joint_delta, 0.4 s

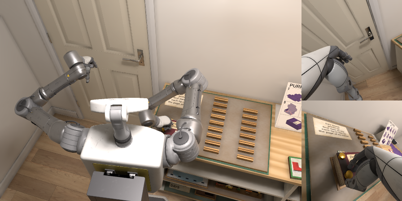R joints 87 24 -109 109 -116 91 -15, 447 -91 95, 0 0 -100, 58 -81 0, 29, tips 15 28 134, 26 74 135, 7 73 135, -11 44 71. L joints 40 68 -19 131 60 -94 55, 585 337 397, 0 0 -100, -100 0 0, 104, tips 9 10 133, 25 -112 135, 7 -113 135, -11 -113 131. Torso joints 822. Base. Camera -467 -243 1523, 61 14 -78, 15 -99 -6

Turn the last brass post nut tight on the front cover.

R574537378657199328261499t500500500m500500500r500499500 L497499499500497502500500 T502 B500500500
